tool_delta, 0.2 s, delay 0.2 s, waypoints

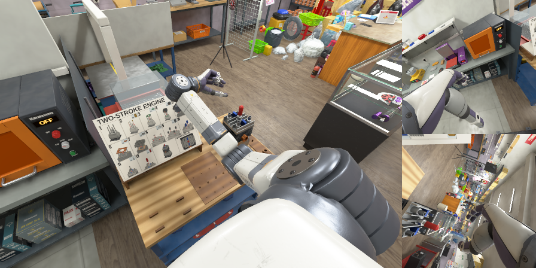R 90 416 643, 93 36 8, -7 -3 100, 60, tips 15 9 124, 24 84 125, 7 84 126, -10 40 66, -21 39 59. L -575 310 -156, 12 98 12, 70 0 -71, 96, tips 15 12 123, 21 -106 124, 4 -106 125, -13 -107 122, -28 -104 102. Base. Head -44 47. Camera 824, 0 73 68, 100 0 0

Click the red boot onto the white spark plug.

R495500491500500499501t500500500i500500500m500500500r500500500l500500499 L500500499500500500500 B500500500 E502500
